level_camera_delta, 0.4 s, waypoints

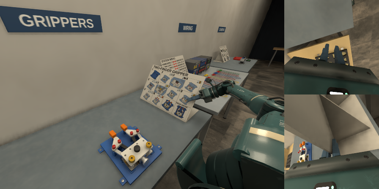R 300 374 626, -76 56 33, 63 50 60, 7. L -488 299 -85, 0 100 0, 22 0 -98, 19. Base. Head -44 28. Camera 500, 0 47 88, 100 0 0

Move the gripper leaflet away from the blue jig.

R500497500500501500494 L500500500 B500500500 E501500
